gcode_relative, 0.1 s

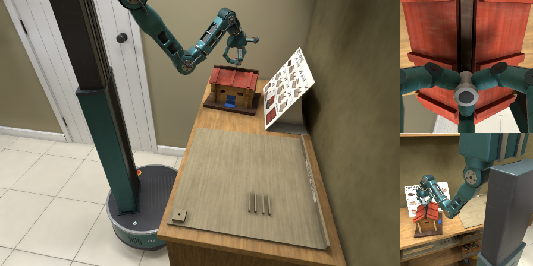R 532 129 221, 6 -3 -100, -84 -54 -3, 13, tips 0 -15 136, 13 7 136, -12 7 135. Base. Camera 171 -996 704, 12 77 -62, 99 -16 0

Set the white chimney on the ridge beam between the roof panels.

G91 G1 X-0.1 Y0.9 Z-1.2 A0.0 B0.0 C0.0 S0.6
